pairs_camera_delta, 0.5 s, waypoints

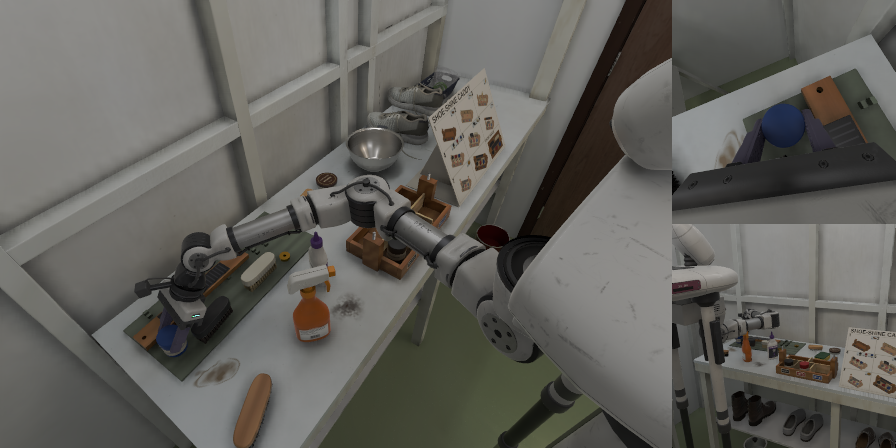R -365 250 814, -40 87 31, -69 -50 53, 51. Base. Camera 795, -3 -71 -70

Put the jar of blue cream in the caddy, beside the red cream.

position x=+0 y=-28 z=-25 rotation rx=+0.0 ry=+0.7 rz=+0.7 grip=-10 | base forward=+0 left=+0 turn_left=+0.0
